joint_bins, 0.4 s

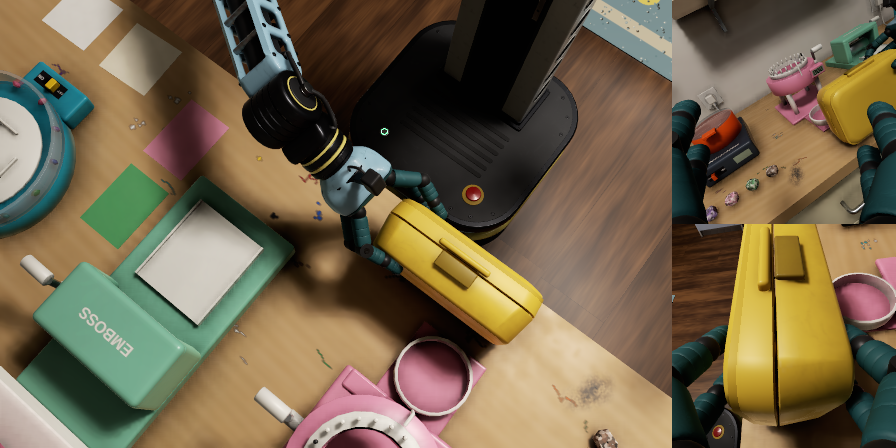R joints 50 18 -66 85 -90 50 -131, 462 133 101, -3 84 -54, 99 -4 -11, 68, tips 19 -41 130, 19 43 131, -19 43 131, -19 -41 131. L joints -38 0 72 127 120 -77 -5, 276 430 224, 93 -37 -7, -36 -83 -43, 112, tips 19 66 131, 19 -66 131, -19 -66 131, -19 66 131. Torso joints 633. Camera 688 220 902, -21 -20 -96, -63 78 -2

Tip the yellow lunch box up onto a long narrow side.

129 128 128 129 128 129 130 94 128 110 132 128 154 135 128 153 134 128 104 134 128 128 128 128 128 128 128 255 128 128 128 128 128 128 128 128 128 128 128 128 128
